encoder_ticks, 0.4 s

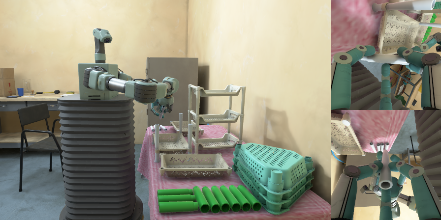R joints 80 42 -83 115 -87 66 62, 405 -21 207, -18 69 -70, -93 13 36, 12, tips 0 -14 146, 11 7 146, -12 8 146. L joints 68 45 -78 137 -139 68 36, 393 22 172, 25 -65 -72, 68 -41 60, 40, tips 0 33 147, 30 -14 147, -16 -10 145. Torso joints 313. Base. Camera 410 -1449 459, 1 98 -17, 100 -1 1
2959,2524,1108,3352,1053,2801,2755,12,0,-14,146,11,7,146,-12,8,146,2826,2555,1156,3612,464,2819,2455,40,0,33,147,30,-14,147,-16,-10,145,313,0,0,2048

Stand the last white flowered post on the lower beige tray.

2965,2534,1113,3352,1062,2811,2744,22,0,12,130,-20,-12,120,19,-11,120,2854,2622,1183,3605,576,2832,2428,43,0,30,147,26,-15,147,-25,-14,146,313,0,0,2048
